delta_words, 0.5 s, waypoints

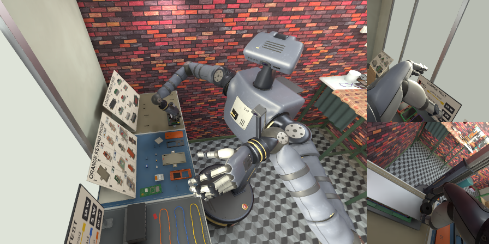R -57 897 897, 0 100 1, 100 0 9, 23, tips 14 27 124, 24 65 126, 6 66 125, -10 40 63, -21 39 56. L 43 397 221, -92 38 9, 24 35 91, 96, tips 15 12 123, 21 -106 124, 4 -106 125, -13 -107 122, -28 -104 102. Base. Camera 1805, 1 72 69, 100 -1 0

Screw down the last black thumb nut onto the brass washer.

R up 1 near 1 tipnear 1 cw 62 close 17t506527491i498486496m499486495r500500496l500501496 L right 0
